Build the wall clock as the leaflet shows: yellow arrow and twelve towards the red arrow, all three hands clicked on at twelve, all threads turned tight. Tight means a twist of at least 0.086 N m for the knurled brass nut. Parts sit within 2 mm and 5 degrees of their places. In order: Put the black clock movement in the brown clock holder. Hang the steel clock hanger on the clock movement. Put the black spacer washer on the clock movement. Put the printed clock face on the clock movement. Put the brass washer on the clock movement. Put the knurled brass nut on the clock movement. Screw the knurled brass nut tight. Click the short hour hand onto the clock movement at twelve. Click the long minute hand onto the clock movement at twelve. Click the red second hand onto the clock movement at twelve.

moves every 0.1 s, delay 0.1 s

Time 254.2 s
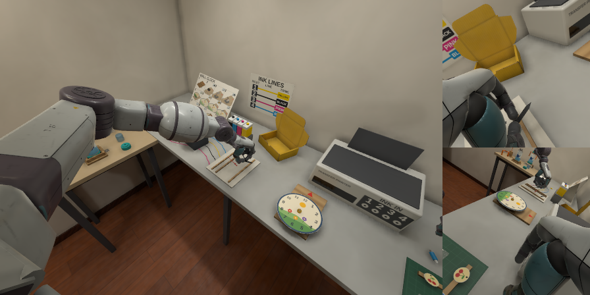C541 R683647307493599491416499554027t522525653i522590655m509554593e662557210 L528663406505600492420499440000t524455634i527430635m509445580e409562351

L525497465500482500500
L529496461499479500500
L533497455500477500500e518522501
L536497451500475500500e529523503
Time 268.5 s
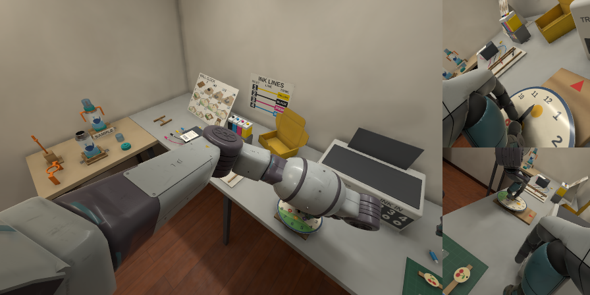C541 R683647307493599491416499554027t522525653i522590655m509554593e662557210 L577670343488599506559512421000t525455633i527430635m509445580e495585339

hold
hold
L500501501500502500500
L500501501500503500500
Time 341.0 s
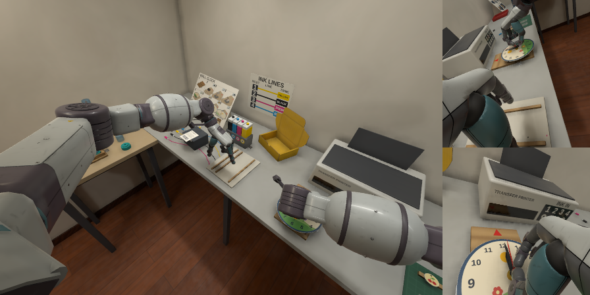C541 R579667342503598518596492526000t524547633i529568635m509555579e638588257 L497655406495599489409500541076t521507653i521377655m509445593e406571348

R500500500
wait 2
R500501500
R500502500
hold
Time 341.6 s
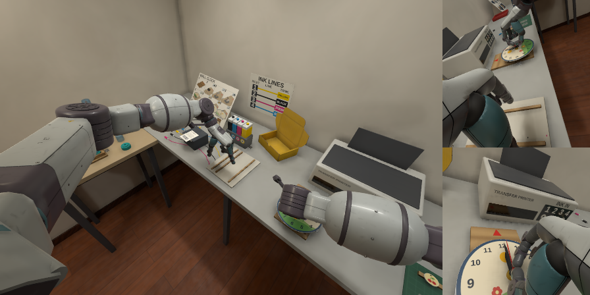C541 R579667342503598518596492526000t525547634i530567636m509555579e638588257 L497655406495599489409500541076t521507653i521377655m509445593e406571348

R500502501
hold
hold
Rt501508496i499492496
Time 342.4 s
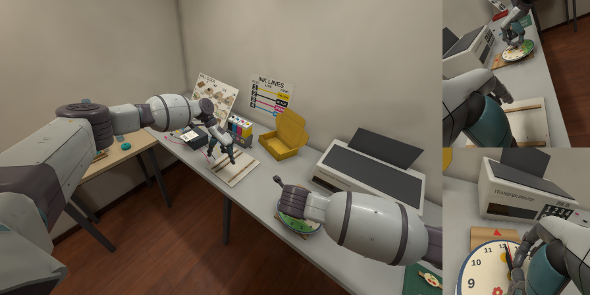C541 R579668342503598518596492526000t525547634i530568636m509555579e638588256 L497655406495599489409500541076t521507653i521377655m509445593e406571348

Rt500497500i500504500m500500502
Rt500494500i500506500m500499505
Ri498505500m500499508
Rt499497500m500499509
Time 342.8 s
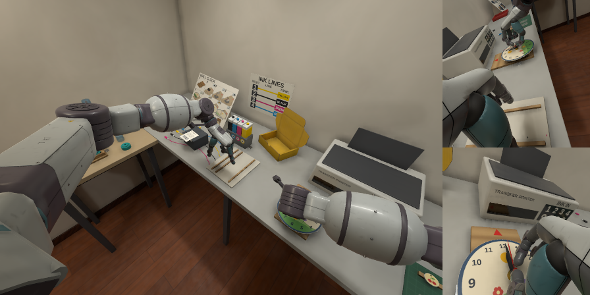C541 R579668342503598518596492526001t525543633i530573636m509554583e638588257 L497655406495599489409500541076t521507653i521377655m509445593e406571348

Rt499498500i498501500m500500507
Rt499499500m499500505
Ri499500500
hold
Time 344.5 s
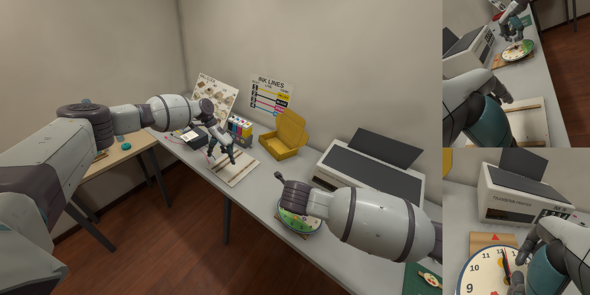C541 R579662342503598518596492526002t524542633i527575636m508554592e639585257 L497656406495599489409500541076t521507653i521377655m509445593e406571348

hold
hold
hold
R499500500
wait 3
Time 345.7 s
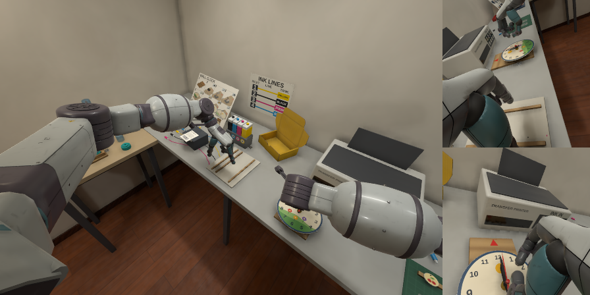C541 R578652343503598519596492526002t524542633i527575636m508554592e639580260 L497655406495599489409500541076t521507653i521377655m509445593e406571348

R476457525e485485530
R471466529e479489534
R473478527e477493532
R482489518
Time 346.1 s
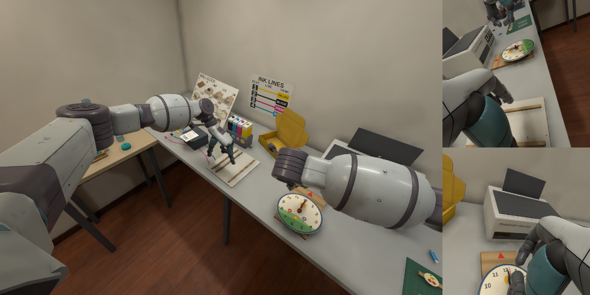C541 R568636353503598518596492526002t524542633i527575636m508554592e632575272 L497656406495599489409500541076t521507653i521377655m509445593e406571348

hold
hold
hold
hold
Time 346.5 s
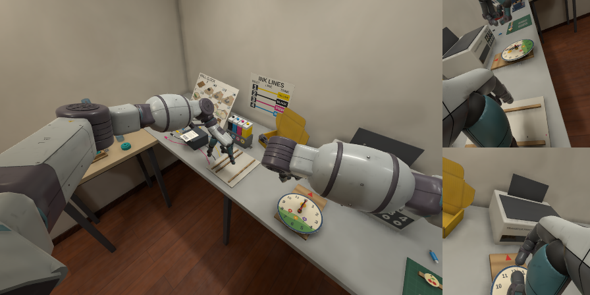C541 R565634356503598518596492526002t524542633i527575636m508554592e630575274 L497655406495599489409500541076t521507653i521377655m509445593e406571348

hold
hold
hold
hold
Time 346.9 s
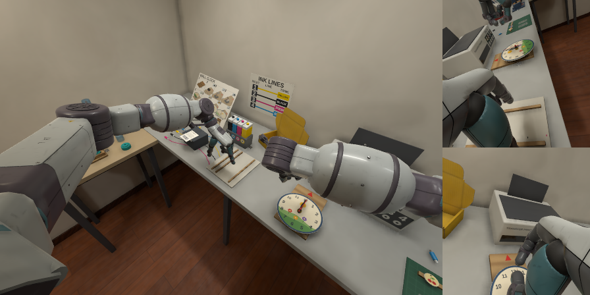C541 R565634356503598518596492526002t524542633i527575636m508554592e630575274 L497656406495599489409500541076t521507653i521377655m509445593e406571348

hold
hold
hold
hold
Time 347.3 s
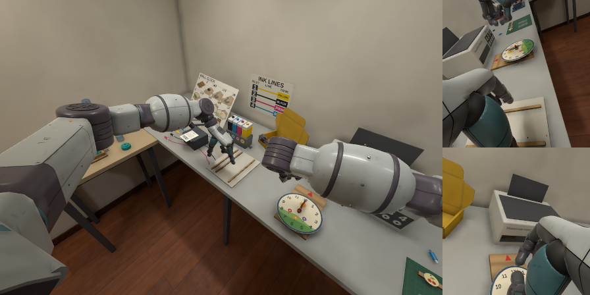C541 R565634356503598518596492526002t524542633i527575636m508554592e630575274 L497655406495599489409500541076t521507653i521377655m509445593e406571348

hold
hold
hold
hold
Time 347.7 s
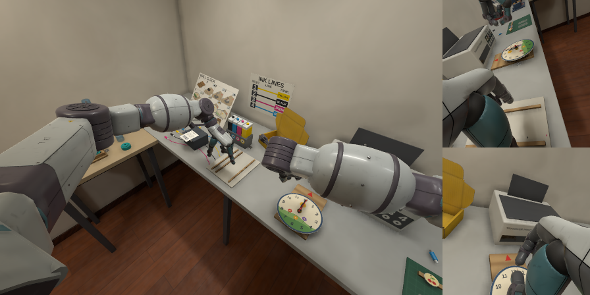C541 R565634356503598518596492526002t524542633i527575636m508554592e630575274 L497655406495599489409500541076t521507653i521377655m509445593e406571348

done
